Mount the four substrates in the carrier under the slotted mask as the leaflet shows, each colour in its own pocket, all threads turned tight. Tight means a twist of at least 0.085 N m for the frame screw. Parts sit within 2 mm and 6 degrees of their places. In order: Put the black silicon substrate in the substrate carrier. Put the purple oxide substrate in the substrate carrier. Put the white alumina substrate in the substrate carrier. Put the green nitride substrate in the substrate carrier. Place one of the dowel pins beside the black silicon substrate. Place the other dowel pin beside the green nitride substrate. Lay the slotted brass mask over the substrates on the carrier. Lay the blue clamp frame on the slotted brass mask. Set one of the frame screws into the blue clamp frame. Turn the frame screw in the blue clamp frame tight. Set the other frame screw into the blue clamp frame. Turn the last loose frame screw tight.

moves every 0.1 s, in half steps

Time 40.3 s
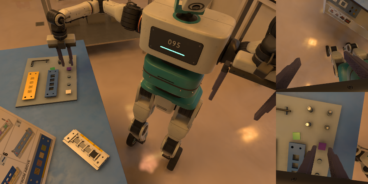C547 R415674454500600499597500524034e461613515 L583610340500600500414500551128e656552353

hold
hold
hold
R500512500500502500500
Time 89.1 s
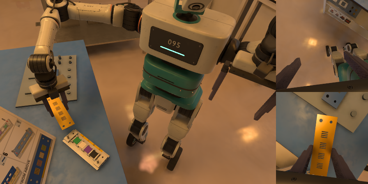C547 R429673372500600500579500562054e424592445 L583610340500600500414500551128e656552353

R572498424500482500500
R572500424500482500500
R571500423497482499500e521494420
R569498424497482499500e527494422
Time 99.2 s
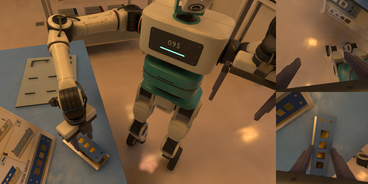C547 R460674337500600501559499581054e437592407 L583610340500600500414500551128e656552353

R503508493
hold
hold
hold
R501502502
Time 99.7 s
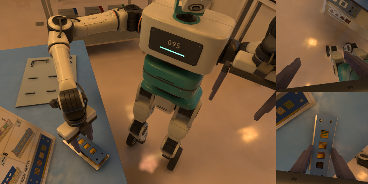C547 R460675337500600500559500581054e437593407 L583610340500600500414500551128e656552353

R499506503
R499510503
R500514500
R500514500
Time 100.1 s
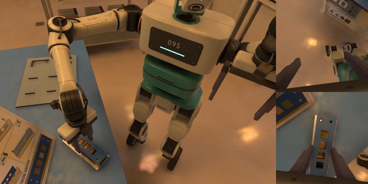C547 R460677337500600500559500581054e437594407 L583610340500600500414500551128e656552353

R500514500
R500512500
R500510500
R500508500
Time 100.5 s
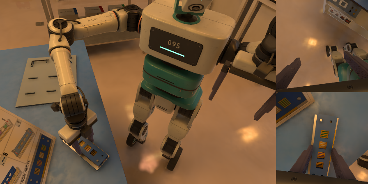C547 R460680337500600500559500581054e437596407 L583610340500600500414500551128e656552353

R500506500
hold
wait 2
R500500500500500500510
hold
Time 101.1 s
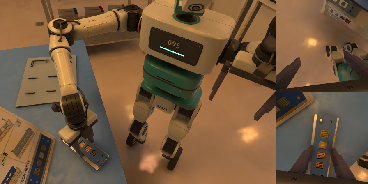C547 R460681337500600500559500581054e437596407 L583610340500600500414500551128e656552353

hold
hold
hold
hold
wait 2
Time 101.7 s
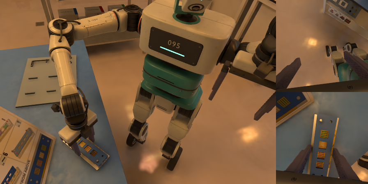C547 R460681337500600500559500581064e437596407 L583610340500600500414500551128e656552353

R498480504
R493462514500500500496
R479462543500498500500
R466474574500494500485
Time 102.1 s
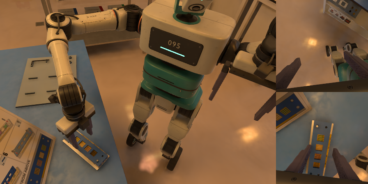C547 R457674344500600500557501582054e434593412 L583610340500600500414500551128e656552353

R459488589500492500500e459486589
R456498592502492499490e466490588
R456500595502494499500
R456502595502494499489
